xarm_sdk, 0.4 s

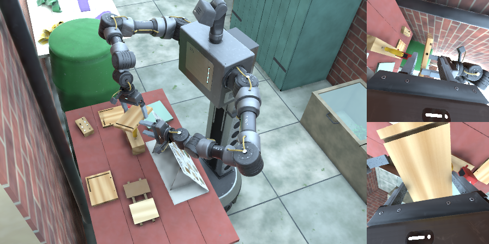R 480 -15 336, -12 24 -96, 41 -87 -26, 109. L 500 100 356, 41 -87 -26, 11 -23 97, 51. Base. Camera 962 1024 1576, -39 -53 -75, -83 56 4
right.set_servo_cartesian([479.6, -14.7, 336.3, -164.6, 0.2, 25.0])
right.set_gripper_position(842)
left.set_servo_cartesian([500.2, 99.6, 356.3, 104.9, 0.1, 25.4])
left.set_gripper_position(397)
base.move(0.0, 0.0, 0.0)

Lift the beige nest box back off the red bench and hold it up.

right.set_servo_cartesian([479.6, -14.1, 336.6, -164.7, 0.1, 25.2])
right.set_gripper_position(541)
left.set_servo_cartesian([504.5, 88.2, 352.3, 104.9, 0.2, 25.4])
